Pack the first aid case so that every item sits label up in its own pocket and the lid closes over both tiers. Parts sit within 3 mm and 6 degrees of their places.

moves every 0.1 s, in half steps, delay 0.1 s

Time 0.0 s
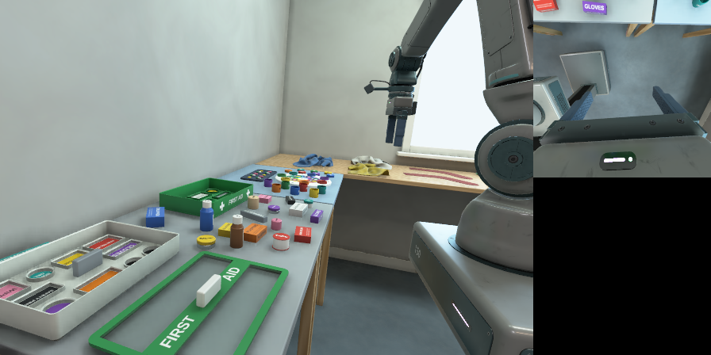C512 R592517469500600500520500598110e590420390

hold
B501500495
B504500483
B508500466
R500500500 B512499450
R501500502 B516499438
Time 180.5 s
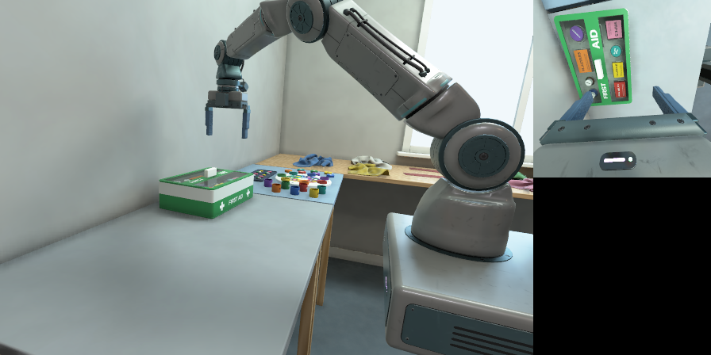C512 R470520478500600499593500463110e520450407

done
